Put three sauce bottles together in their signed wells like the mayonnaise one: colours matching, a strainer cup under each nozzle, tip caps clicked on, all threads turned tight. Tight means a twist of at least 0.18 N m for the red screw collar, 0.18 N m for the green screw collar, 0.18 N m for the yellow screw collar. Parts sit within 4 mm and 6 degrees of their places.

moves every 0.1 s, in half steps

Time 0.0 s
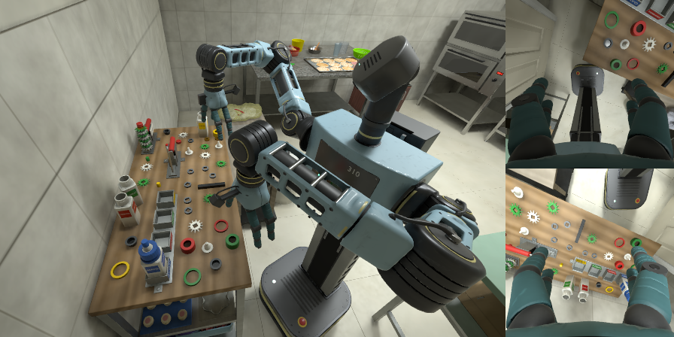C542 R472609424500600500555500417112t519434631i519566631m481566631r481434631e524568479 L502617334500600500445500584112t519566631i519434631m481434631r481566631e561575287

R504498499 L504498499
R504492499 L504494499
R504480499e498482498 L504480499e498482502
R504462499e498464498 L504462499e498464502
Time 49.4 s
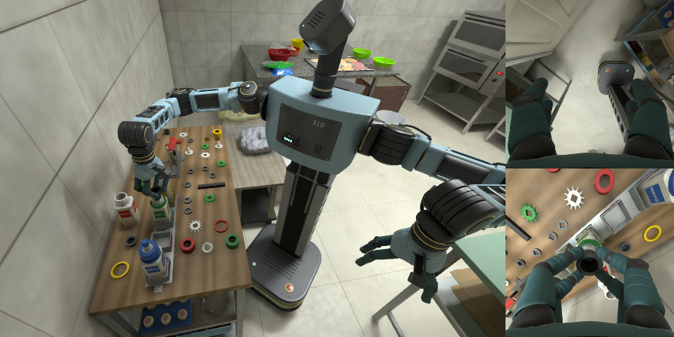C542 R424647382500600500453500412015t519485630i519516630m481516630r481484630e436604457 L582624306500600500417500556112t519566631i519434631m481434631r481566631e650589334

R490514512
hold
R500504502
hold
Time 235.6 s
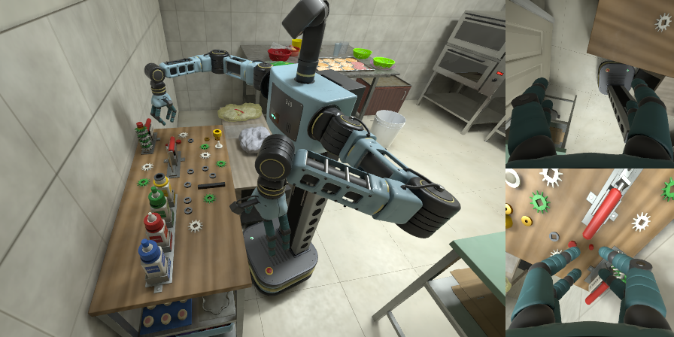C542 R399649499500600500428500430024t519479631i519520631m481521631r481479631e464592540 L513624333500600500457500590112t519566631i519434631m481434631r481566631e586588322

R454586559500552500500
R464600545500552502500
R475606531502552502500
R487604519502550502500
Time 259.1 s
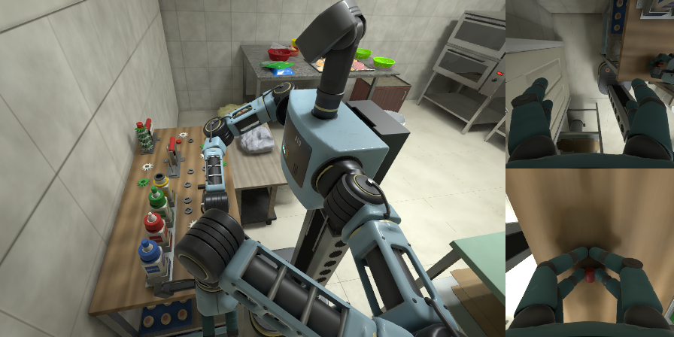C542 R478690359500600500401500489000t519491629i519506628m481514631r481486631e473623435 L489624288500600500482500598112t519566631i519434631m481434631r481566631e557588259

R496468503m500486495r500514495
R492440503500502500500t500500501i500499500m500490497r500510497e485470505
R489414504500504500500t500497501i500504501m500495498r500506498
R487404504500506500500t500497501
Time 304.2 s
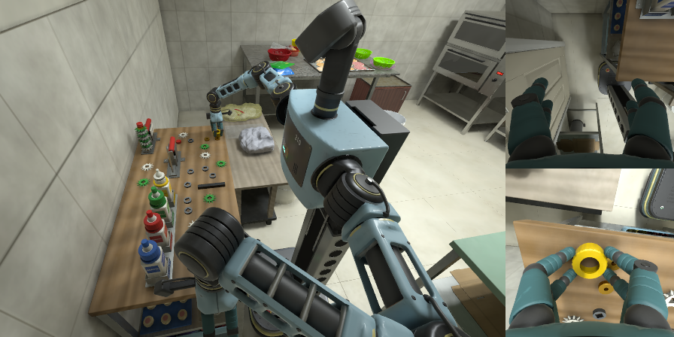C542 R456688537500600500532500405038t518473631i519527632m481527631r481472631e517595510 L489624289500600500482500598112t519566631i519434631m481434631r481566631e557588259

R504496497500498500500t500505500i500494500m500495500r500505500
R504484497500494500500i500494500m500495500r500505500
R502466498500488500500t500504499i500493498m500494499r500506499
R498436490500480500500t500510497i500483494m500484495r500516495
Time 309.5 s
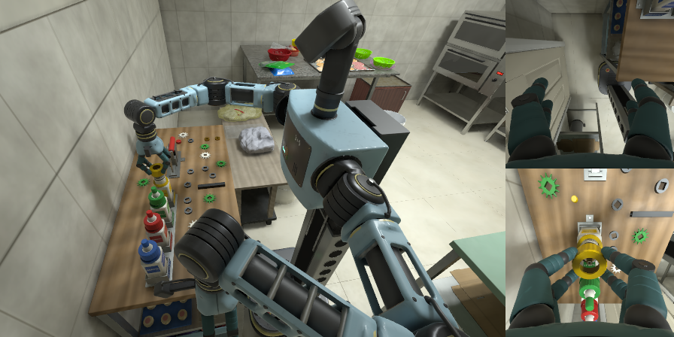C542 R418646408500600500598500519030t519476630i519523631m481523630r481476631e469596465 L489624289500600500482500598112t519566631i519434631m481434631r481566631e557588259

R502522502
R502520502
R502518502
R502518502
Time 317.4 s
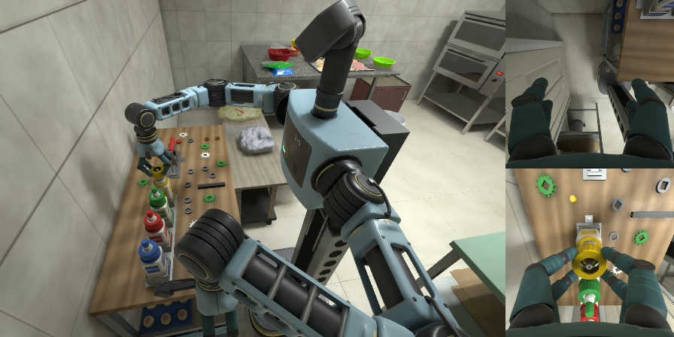C542 R418648408501600500598499519030t519476630i519523631m481522630r481476630e469597465 L489624289500600500482500598112t519566631i519434631m481434631r481566631e557588259

R502518500i502476490m502478492r502524491
R502516500i502476490m502478492r502524491
R502514500i502476490m502478492r502524491
R502512500i502476490m502478492r502524491
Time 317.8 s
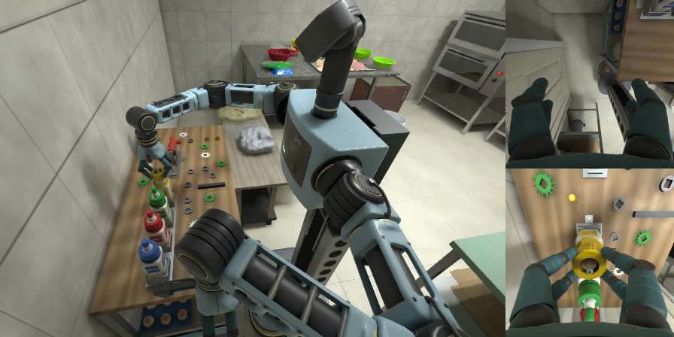C542 R418651408501600500598499519030t519476630i519523631m481522630r481476630e469598465 L489624289500600500482500598112t519566631i519434631m481434631r481566631e557588259

R502510502i502476490m502478492r502524491
R502508502i502476490m502478492r502524491
Ri502476490m502478492r502524491
Ri502476490m502478492r502524491
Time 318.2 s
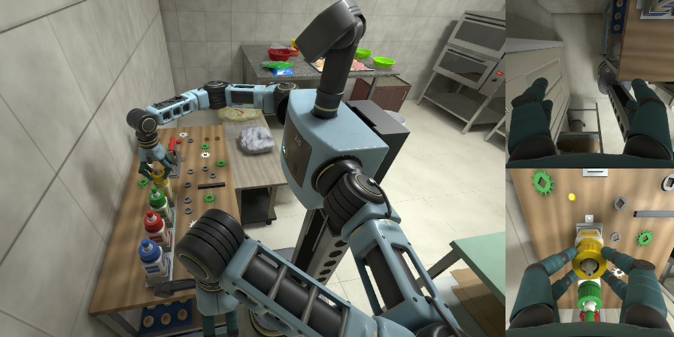C542 R418653408500600500598500519030t519476630i519523631m481522630r481476630e469599465 L489624288500600500482500598112t519566631i519434631m481434631r481566631e557588259

Ri502476491m502478492r502523492
Ri502476491m502478492r502523492
Ri502476490m502478492r502524491
Ri502476490m502478492r502524491
Ri502476490m502478492r502524491
R502502502500512500500i502476490m502478492r502524491
R502502502500534500500i502476490m502478492r502523491
R502502502500568500500i502476491m502478492r502523492e500496500
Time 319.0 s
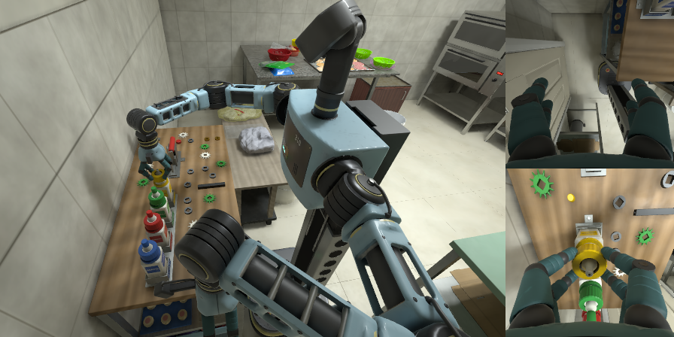C542 R418653408500600500599500514030t519476630i519523631m481522630r481476630e469599465 L489624288500600500482500598112t519566631i519434631m481434631r481566631e557588259

R502502502500602500500i502476490m502478492r502524491
R503502504500628500500i502476490m502478492r502524491
R503502504500642500500i502476490m502478492r502524491
R503502504500648500500i502476491m502478492r502524492
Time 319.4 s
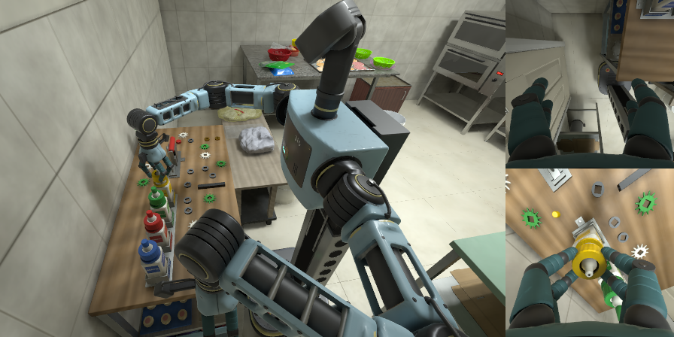C542 R418653408500600500589500454030t519476630i519523631m481522630r481476630e469599465 L489624289500600500482500598112t519566631i519434631m481434631r481566631e557588259

R502504502500650500500i502476491m502478492r502524492
R503504504500650500500i502476490m502478492r502524491e500502498
R503504504500650500500i502476491m502478492r502524491
R501502504500650500500i502476491m502478492r502524491
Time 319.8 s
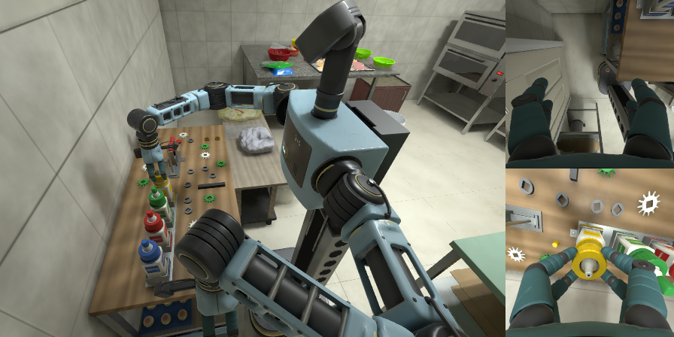C542 R418653407500600500528500404030t519476630i519523631m481522630r481476630e469600465 L489624288500600500482500598112t519566631i519434631m481434631r481566631e557588259

R501504504500650498500i502476491m502478492r502524491
R503504504500650498500i502476491m502478492r502524491
R503504504500650500500i502476491m502478492r502524491
R503504504500650500500i502476491m502478492r502524491e499508496
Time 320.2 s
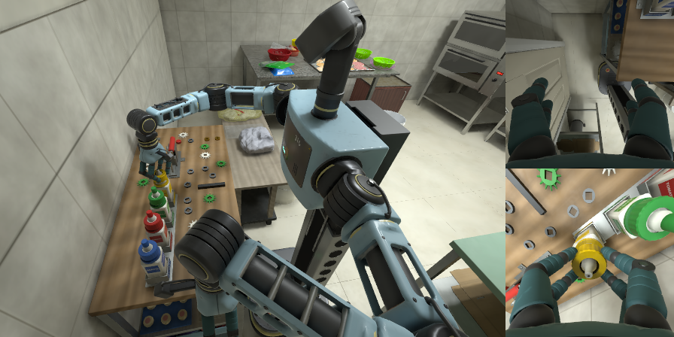C542 R418653407500600500458500409030t519476630i519523631m481522630r481476630e469601465 L489624288500600500482500598112t519566631i519434631m481434631r481566631e557588259

R503504504500650500500i502476491m502478492r502524491
R503504504500650500500i502476491m502478492r502524491
R503504504500650500500i502476491m502478492r502524491e499506496
R502502502500650500500i502476491m502478492r502524491
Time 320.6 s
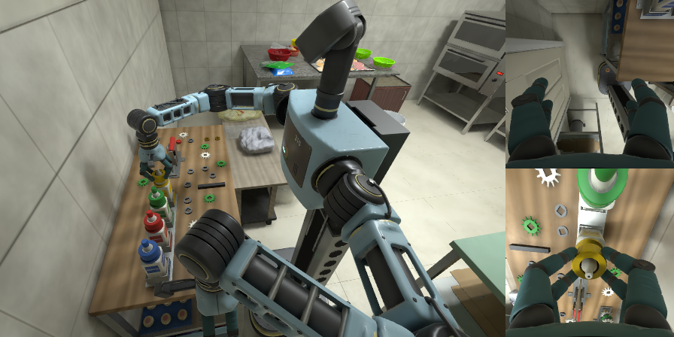C542 R418653408500600500402500479030t519476630i519523631m481522630r481476630e469602464 L489624288500600500482500598112t519566631i519434631m481434631r481566631e557588259

R502504502500650500500i502476491m502478492r502524491
R502504502500652500500i502476491m502478492r502524491
R503504504500652500500i502476491m502478492r502524491e502508500
R503502504500650500500i502476491m502478492r502524491
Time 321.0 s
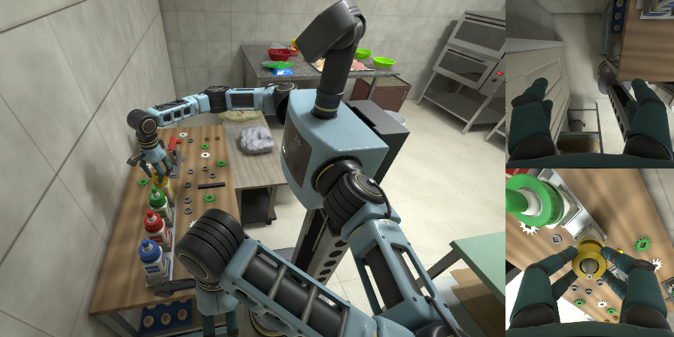C542 R418653408500600500418500557030t519476630i519523631m481522630r481476630e469604464 L489624289500600500482500598112t519566631i519434631m481434631r481566631e557588259

R503502504500650500500i502476491m502478492r502524491
R502504502500650500500i502476491m502478492r502524491
R502504502500650500500i502476491m502478492r502524491e501510496
R502502502500638500500i502476491m502478492r502524491
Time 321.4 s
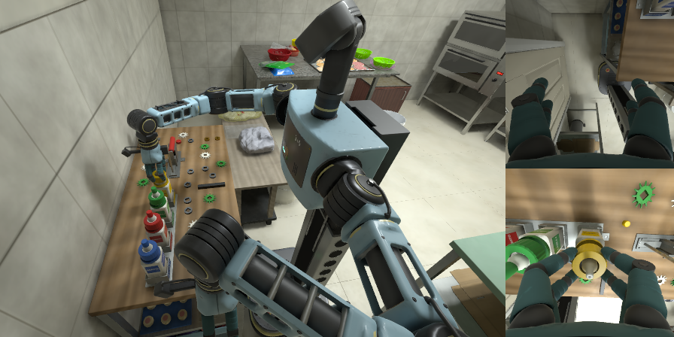C542 R418653408500600500476500597030t519476630i519523631m481522630r481476630e470605464 L489624289500600500482500598112t519566631i519434631m481434631r481566631e557588259

R502502502500616500500t499513497i502476491m502478492r502524491
R502502502500584500500i502476491m502478492r502524491
R502502502500550500500i502476491m502478492r502524491
Ri502477491m502478492r502524491
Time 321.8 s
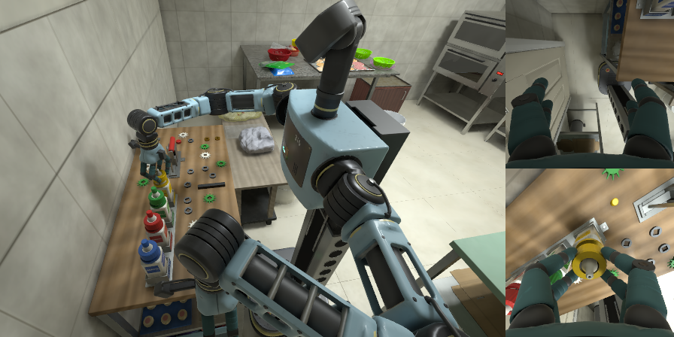C542 R418653408500600500535500594030t518476630i519523631m481522630r481476630e470606464 L489624289500600500482500598112t519566631i519434631m481434631r481566631e557588259

Ri502477491m502478492r502524491
Ri502477491m502478492r502524491
Ri502477491m502478492r502524491
Rt500510497i501482494m501483495r501518494
R502502502500498500500t500503499i501494498m501494498r501506498
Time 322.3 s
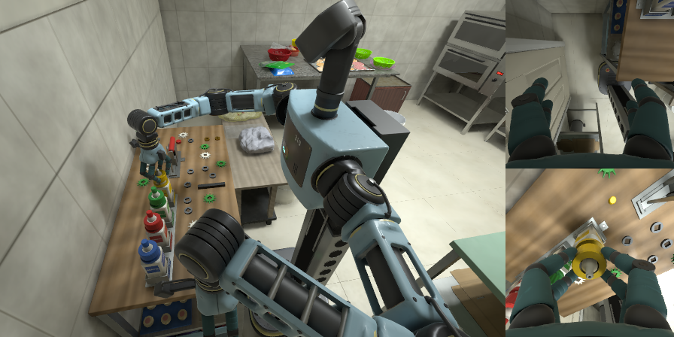C542 R418653408500600500541500591031t518476630i519523631m481523630r481476630e470606464 L489624289500600500482500598112t519566631i519434631m481434631r481566631e557588259

Rt500499500i500501500m500501500r500499500
Rt500497500i500503500m500503500r500497500
R502502502500496500500t500497500i500503500m500503500r500497500
R502502502500478500500
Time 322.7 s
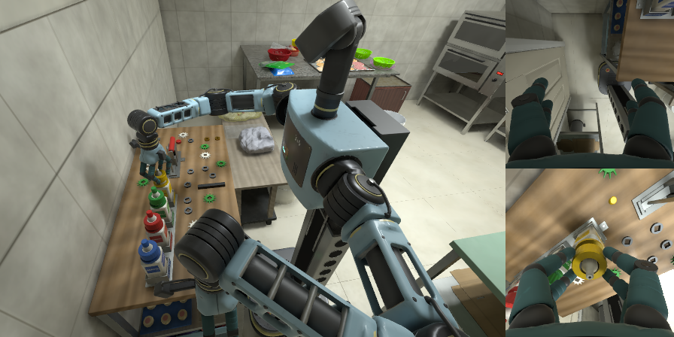C542 R418654408500600500540500592037t518473630i519526631m481526630r481473630e470606464 L489624289500600500482500598112t519566631i519434631m481434631r481566631e557588259

R502500502500454500500
R502498502500418500500
R503498504500390500500e498488502
R503498504500370500500
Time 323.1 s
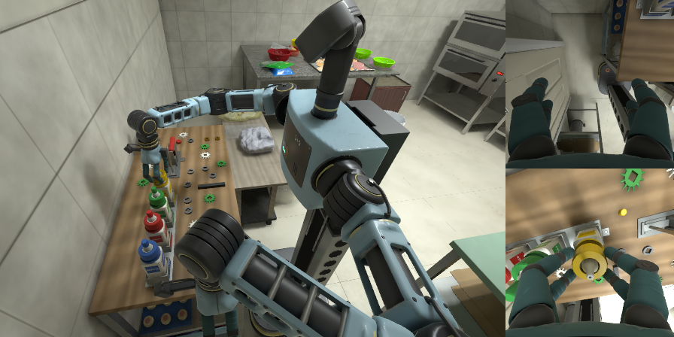C542 R418654408500600500496500600039t518472630i519527631m481527630r481472630e470606464 L489624289500600500482500598112t519566631i519434631m481434631r481566631e557588259

R501500504500360500500
R502498502498356500500
R502500502498356500500i500501500m500501500
R502498502498356500500e498488502
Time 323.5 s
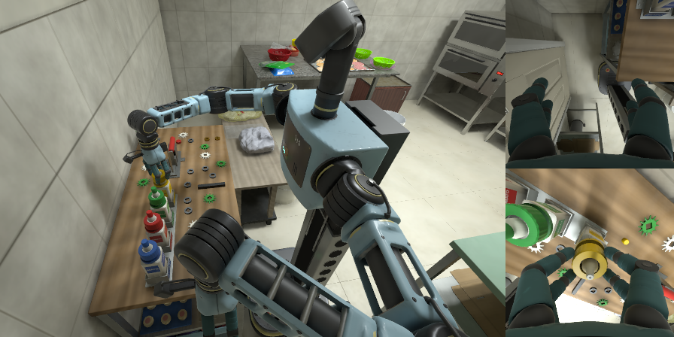C542 R418654408500600500427500568039t518472630i519527631m481527630r481472630e470605464 L489624289500600500482500598112t519566631i519434631m481434631r481566631e557588259

R502498502500356500500
R502498502500354500500i500501500m500501500
R500498502500354500500t500499500
R502500502500354500500
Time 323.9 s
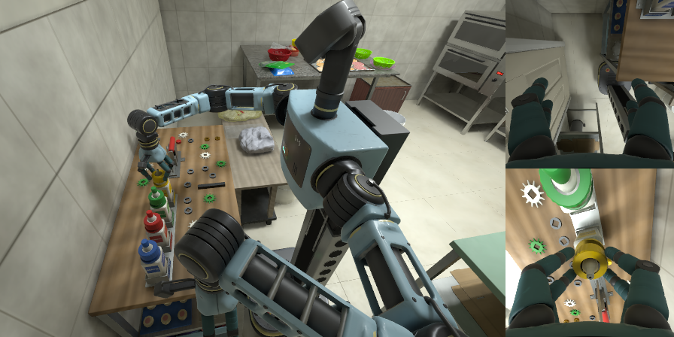C542 R418654408500600500400500494040t518472630i519528631m481528630r481472630e469603465 L489624289500600500482500598112t519566631i519434631m481434631r481566631e557588259

R502500502500356500500m500501500r500499500e497492496
R502500502500356500500m500501501r500499501
R502498502500356500500
R502498502500354500500t500500501
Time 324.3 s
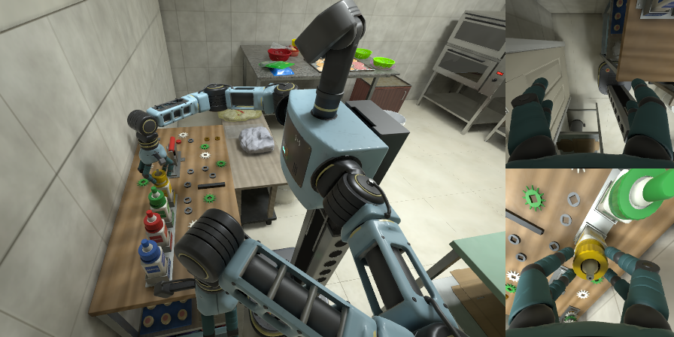C542 R418654408500600500434500425041t518471630i519528631m481529631r481471631e469602465 L489624289500600500482500598112t519566631i519434631m481434631r481566631e557588259

R502498502500354500500i500501500e497492496
R500498502500354500500
R500498502500356500500
R502500502500356500500
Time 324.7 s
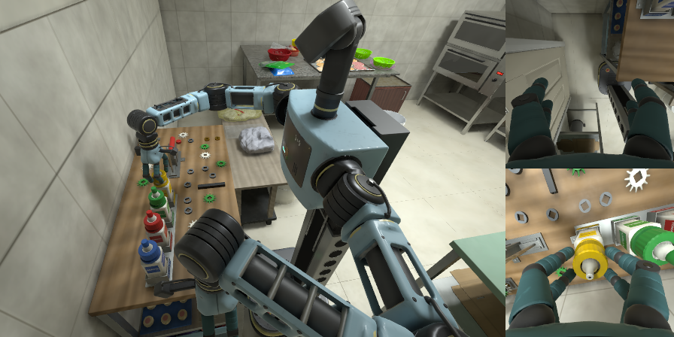C542 R418654408500600500508500400042t518471631i519529631m481529631r481471631e469601465 L489624289500600500482500598112t519566631i519434631m481434631r481566631e557588259

R502500502500356500500e500492500
R502498502500354500500
R502498502498354500500
R502498502498354500500
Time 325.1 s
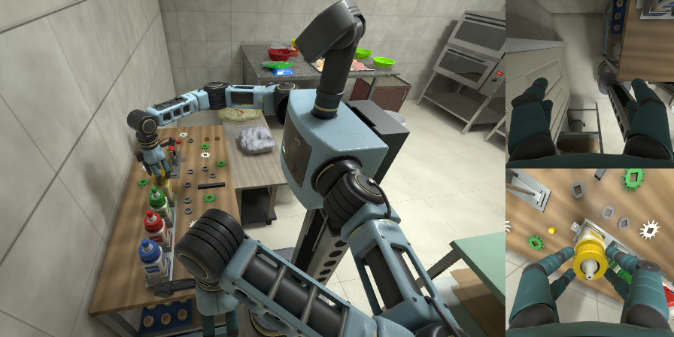C542 R418653408500600500577500436042t518471631i519529631m481529631r481471631e469600465 L489624289500600500482500598112t519566631i519434631m481434631r481566631e557588259

R502500502500356500500
R502498502500356500500e497490496
R502498502500360502500
R502498502500378500500
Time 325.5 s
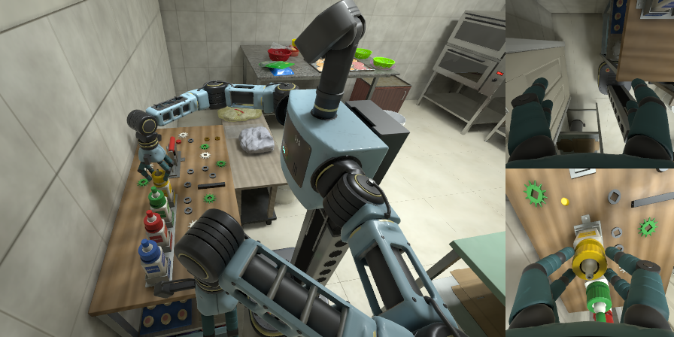C542 R418653407500600500600500509042t518471631i519529631m481529631r481471631e469599465 L489624289500600500482500598112t519566631i519434631m481434631r481566631e557588259

R503498504500402500500
R503500504500438500500
hold
hold
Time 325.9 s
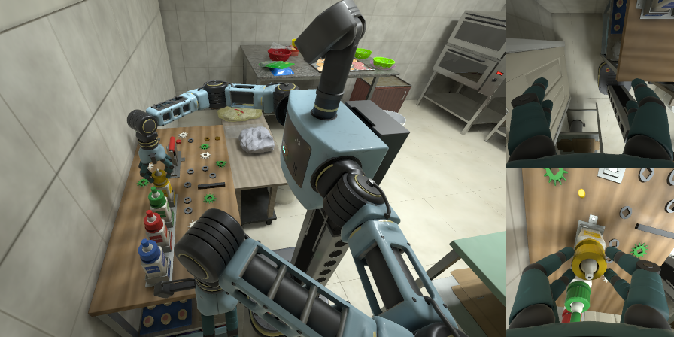C542 R418654408500600500591500542042t518471631i519529631m481529631r481471631e469599465 L489624289500600500482500598112t519566631i519434631m481434631r481566631e557588259

hold
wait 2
Rt500506500i500496501m500495500r500505500
hold
Rt500506500i500495500m500494500r500505500
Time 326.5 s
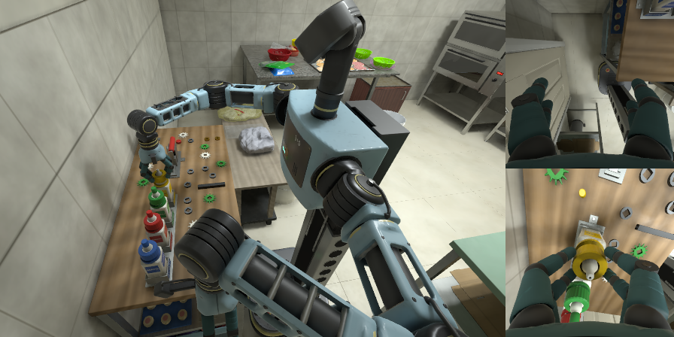C542 R418654408500600500590500543038t518474631i519528631m481527631r481473631e469599465 L489624289500600500482500598112t519566631i519434631m481434631r481566631e557588259

Rt500501500i500499500m500498500r500501500
R502500502500502500500t500505498i500493498m500492498r500507498
R502500502500506500500t500508497i500488496m500486496r500513496
R502500502500526500500t500511496i500485495m500483494r500516495
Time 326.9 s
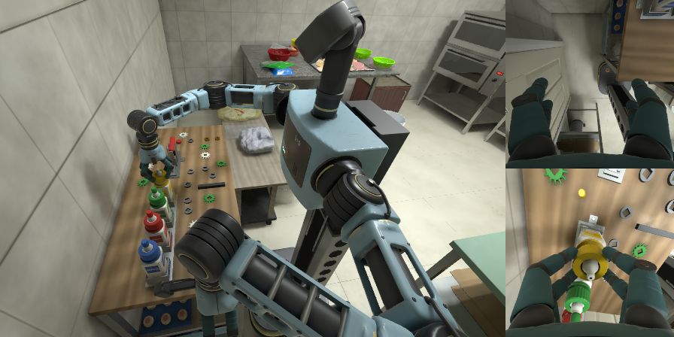C542 R418654408500600500591500542031t519477631i519525631m481525631r481476631e469599465 L489624289500600500482500598112t519566631i519434631m481434631r481566631e557588259

R502500502500548500500i500486496m500484495
R502500502500584500500t500507498i500489497m500487496r500512497
R502500502500612500500t500505499i500491498m500490497r500510498e500498498
R502500502500632500500t500506499m500488497
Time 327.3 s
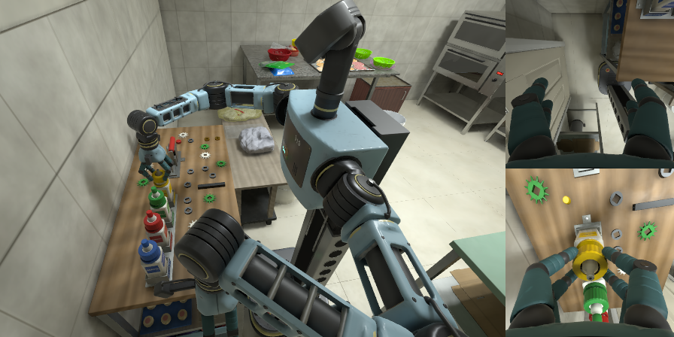C542 R418654408500600500600500497031t519477631i519524631m481525631r481476631e469599465 L489624289500600500482500598112t519566631i519434631m481434631r481566631e557588259

R502500502500640500500t500507498i500489497m500487496r500512496
R502500502500642500500t500509498i500487497m500485496r500514496
R502500502500644500500r500515496
R502500502500644500500
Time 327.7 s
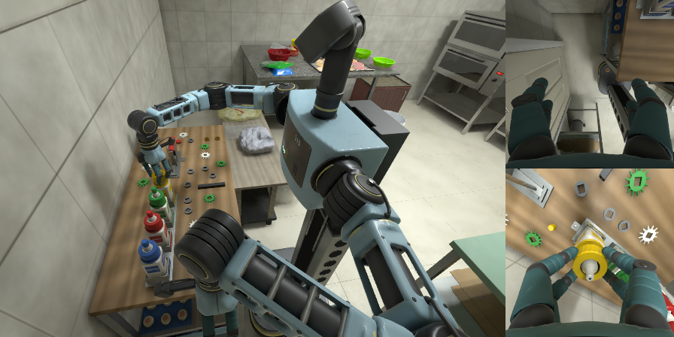C542 R418654408500600500569500427031t519477631i519524631m481525631r481476631e469600465 L489624289500600500482500598112t519566631i519434631m481434631r481566631e557588259

R502500502500644500500i500487496e499504496
R502500502500644500500
R502500502500644500500
R502500502500644500500
